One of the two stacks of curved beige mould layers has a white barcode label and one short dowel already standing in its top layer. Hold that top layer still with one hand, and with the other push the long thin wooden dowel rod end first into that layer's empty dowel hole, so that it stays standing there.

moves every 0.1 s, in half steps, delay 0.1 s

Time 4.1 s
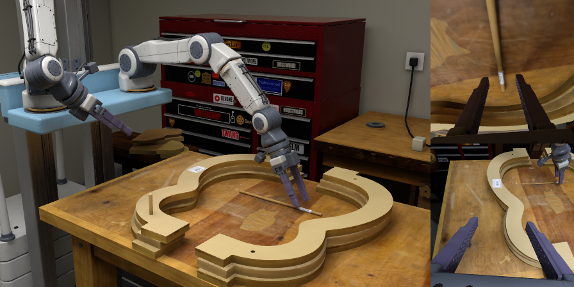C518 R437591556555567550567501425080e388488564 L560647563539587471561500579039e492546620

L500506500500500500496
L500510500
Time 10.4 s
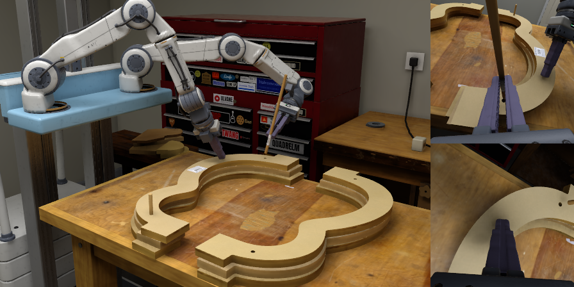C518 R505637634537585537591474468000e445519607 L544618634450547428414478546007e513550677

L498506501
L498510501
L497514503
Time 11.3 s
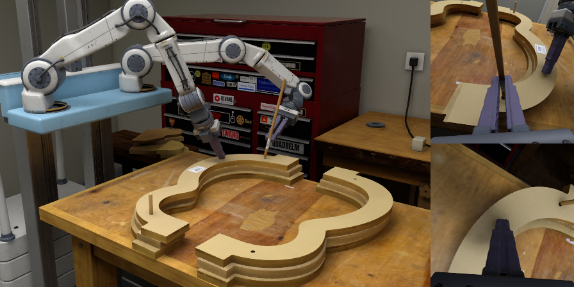C518 R505637634537585537591474468000e445519607 L543622634449547428414478546007e514553677

L504506499
L502504499497500497500
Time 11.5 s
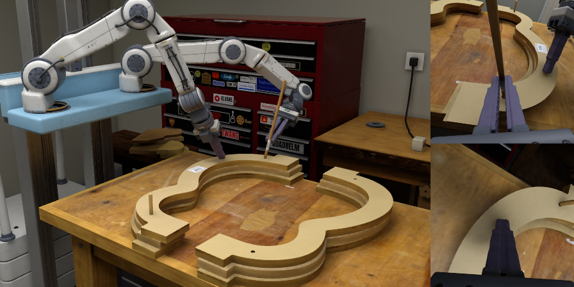C518 R505637634537585537591474468000e445519607 L544623634449547428414478546007e514554677

L498506501495500491500
L495508504494498487500
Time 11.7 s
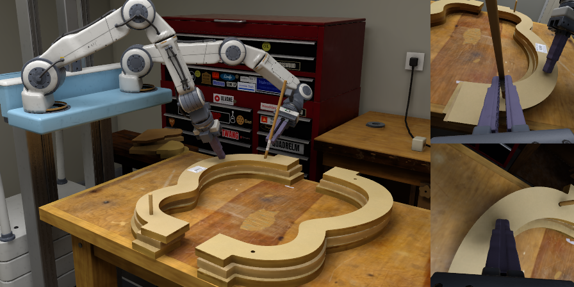C518 R505637634537585537591474468000e445519607 L544623634450547427414479546007e514554677

L491506505494498485500
L491504505491500484500
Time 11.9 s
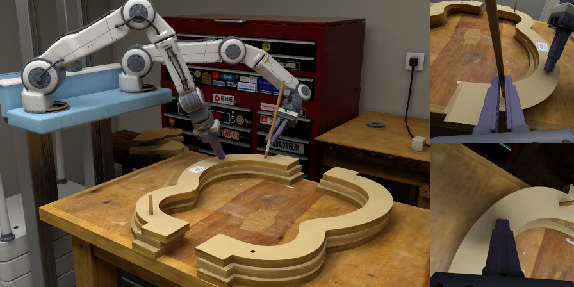C518 R505637634537585537591474468000e445519607 L543624634452548426413483546007e513551678

L491506506491502484500
L491508506491502484500
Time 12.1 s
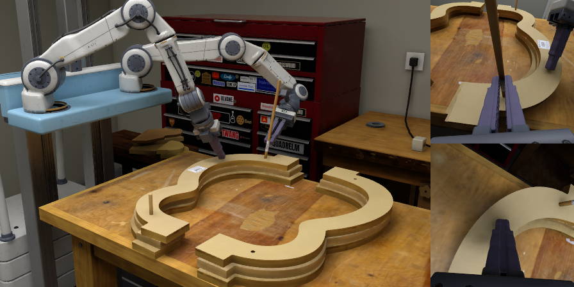C518 R505637634537585537591474468000e445519607 L542624634455548425412488546007e513549679

L491508505494500485500
L491510505494500485500
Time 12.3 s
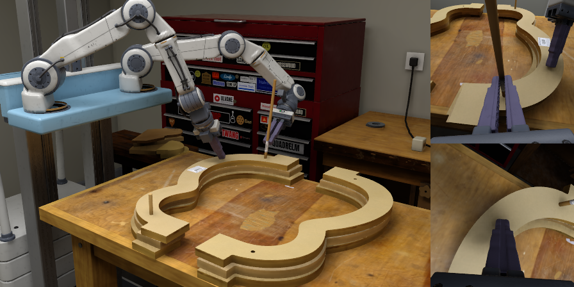C518 R505637634537585537591474468000e445519607 L541625635457548424412494546007e513547680

L495510504
L497512503
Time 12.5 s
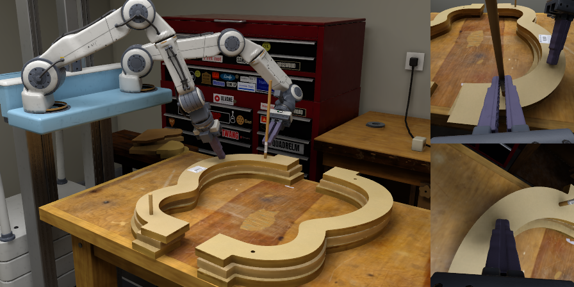C518 R505637634537585537591474468000e445519607 L541626635459548423411499546007e512546680

L501514502
L500514500
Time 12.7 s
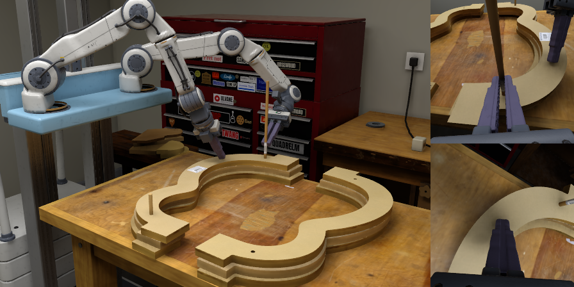C518 R505637634537585537591474468000e445519607 L541627635459548422411500546007e513547680

hold
hold
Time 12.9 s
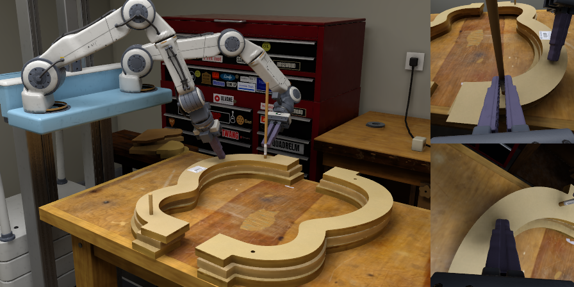C518 R505637634537585537591474468000e445519607 L541627635459548423412500547007e513547680

hold
L501502502500500500533
L501500502500500500540
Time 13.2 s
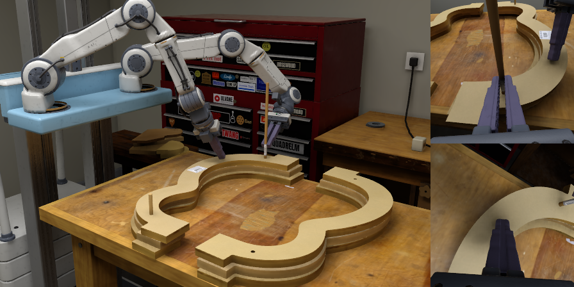C518 R505637634537585537591474468000e445519607 L541627635459548422411500547007e513548680

L501498502500500500540
L500496500500500500524
